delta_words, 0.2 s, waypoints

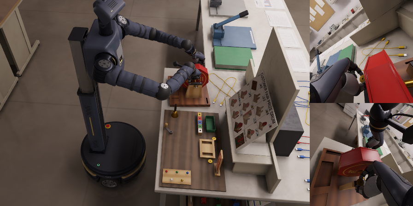R 268 1358 1496, 0 100 -1, 51 1 86, 9, tips 15 29 125, 15 63 125, 7 44 69, -10 40 61, -21 40 55. L 331 1356 1646, -1 100 1, -96 0 -28, 9, tips 16 -30 124, 15 -63 125, 6 -44 71, -9 -40 63, -21 -39 57. Base. Camera 1535, 1 73 69, 100 -2 0

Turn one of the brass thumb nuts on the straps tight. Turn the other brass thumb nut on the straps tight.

R right 1 near 1 cw 19 close 9t501514496i502487496m500500498r500500498l501500500 L right 0 cw 19 close 9t500489497i501511496m500500498r500500498l501500498
